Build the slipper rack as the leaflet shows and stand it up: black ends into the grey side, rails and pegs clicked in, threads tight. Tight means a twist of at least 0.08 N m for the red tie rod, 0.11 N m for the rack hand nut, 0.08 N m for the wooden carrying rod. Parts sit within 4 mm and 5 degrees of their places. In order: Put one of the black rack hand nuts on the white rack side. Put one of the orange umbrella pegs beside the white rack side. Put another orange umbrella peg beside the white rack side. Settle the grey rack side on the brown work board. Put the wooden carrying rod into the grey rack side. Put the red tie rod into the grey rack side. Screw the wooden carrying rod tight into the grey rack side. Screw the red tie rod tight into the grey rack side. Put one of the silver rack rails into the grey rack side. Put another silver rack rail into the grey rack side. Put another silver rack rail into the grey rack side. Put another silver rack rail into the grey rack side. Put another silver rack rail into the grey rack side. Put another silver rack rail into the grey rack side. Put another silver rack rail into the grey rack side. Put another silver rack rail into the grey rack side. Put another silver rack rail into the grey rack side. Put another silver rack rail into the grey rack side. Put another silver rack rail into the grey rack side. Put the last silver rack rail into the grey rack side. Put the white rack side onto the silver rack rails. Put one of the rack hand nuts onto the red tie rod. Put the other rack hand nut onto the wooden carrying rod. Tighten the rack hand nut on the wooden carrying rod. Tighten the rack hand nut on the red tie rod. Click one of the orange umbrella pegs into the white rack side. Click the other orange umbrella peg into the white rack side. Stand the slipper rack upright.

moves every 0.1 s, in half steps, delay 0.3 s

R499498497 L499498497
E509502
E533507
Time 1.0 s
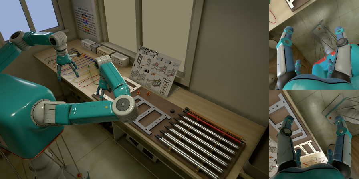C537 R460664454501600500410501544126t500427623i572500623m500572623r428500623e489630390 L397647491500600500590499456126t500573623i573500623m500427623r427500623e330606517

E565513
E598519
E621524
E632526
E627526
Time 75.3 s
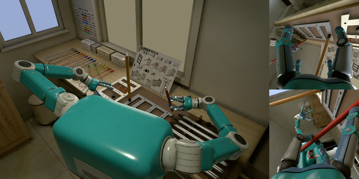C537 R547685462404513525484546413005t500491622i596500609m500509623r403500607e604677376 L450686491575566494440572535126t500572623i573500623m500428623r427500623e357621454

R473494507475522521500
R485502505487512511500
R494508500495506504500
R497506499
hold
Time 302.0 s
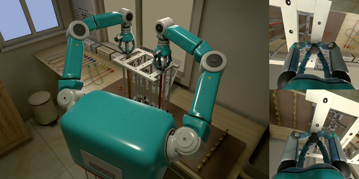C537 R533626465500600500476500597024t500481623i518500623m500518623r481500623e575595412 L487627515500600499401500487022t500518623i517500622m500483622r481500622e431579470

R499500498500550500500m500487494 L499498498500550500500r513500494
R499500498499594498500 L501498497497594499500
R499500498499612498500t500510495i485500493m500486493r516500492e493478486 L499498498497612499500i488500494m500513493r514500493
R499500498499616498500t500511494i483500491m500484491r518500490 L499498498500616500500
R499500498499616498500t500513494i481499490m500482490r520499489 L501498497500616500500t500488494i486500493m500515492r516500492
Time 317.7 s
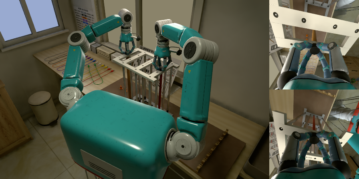C537 R533627465500600500401500486020t500483622i517500622m500517622r483500622e555573397 L487627515500600500504500400020t500518622i516500622m500484622r482500622e425598486

R499496498500504500500t500512494i483499491m500483491r516499492
Rt500509495i487499493m500486493r513499494
Rt500507496i490499495m500489495r510499495 Lt500488494i484500491m500516491r518500491
R499494496t500503499i496500499m500496499r504500499 L500496494t500496499i494500498m500506498r506500498
R499492496500492500500t500499500i501500500m500501500r499500500e516506503 L500492494500492500500t500501500i501500500m500499500r499500500
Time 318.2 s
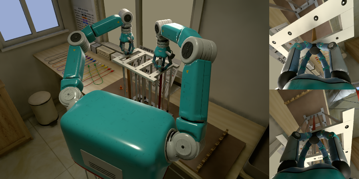C537 R533627465500600500407500538021t500483622i517500622m500517622r483500622e553572397 L487628515500600500452500412020t500518622i516500622m500484622r482500623e425598485

R499490498500450500500t500498500i502500500m500502500r498500500e533514510 L500492494500450500500t500502500i502500500m500498500r498500500
R501490497501406502500t500498499i503500499m500503499r497500499 L500492494500406500500t500503499i503500499m500497499r498500499
R499490496501388502500t500497499i503500499m500503499r496500499 L501490496502386499500t500504499i504500499m500497499r497500499
R499494496500384500500t500495500i504500500m500505500r495500500 L499492496502382499500t500505500i506500500m500494499r496500499e502480487
R499496498500384500500t500495501i504500501r496500501 L499494496502382499500i506500501m500494500r496500500e499480485
R499498498501384502500 L499496498502382499500m500494500
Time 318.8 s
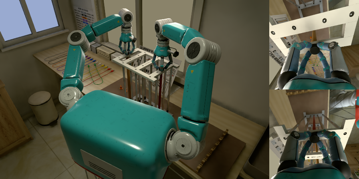C537 R533626466500600500400500502027t500480622i521500623m500520623r480500622e559575399 L487627515500600500487500401026t500520623i518500622m500480623r478500623e425597485

R499498496501384502500i502500501m500502501r498500501 L497498499500384500500t500501501i503500501m500498501
R499498498500384500500e516512509 L497498499500384500500e501484489
R499498498500384500500 L499498498503384501500
R497498497501382502500 L499496496503384501500
R499498498501382502500 L499498498502382499500
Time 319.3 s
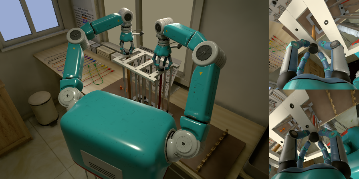C537 R533625465500600500454500411036t500475623i525500623m500525623r476500622e567581402 L487626515500600500583500445038t500525623i524500623m500473623r474500623e426593482

R500498500500384500500e512518511 L500496500502384499500e504482486
R497498499500384500500 L497496499502384499500
R497496497501384502500 L499496496503384501500
R499496496501382502500 L499498496501382502500
R499498498501382502500 L499498498500382500500e507482483
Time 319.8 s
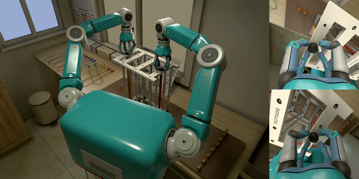C537 R534626466500600500560500420037t500475623i525500623m500526623r475500623e571586406 L487626515500600500587500550038t500525623i525500623m500474623r474500623e426588479

R499498498500384500500 L499496498502382499500
R499498496500384500500 L499496498503382501500
R499498496501384502500e506516511 L499496498503384501500
R500498500501384502500 L499496498502384499500
R499498498501382502500e501504502 L497498499502384499500
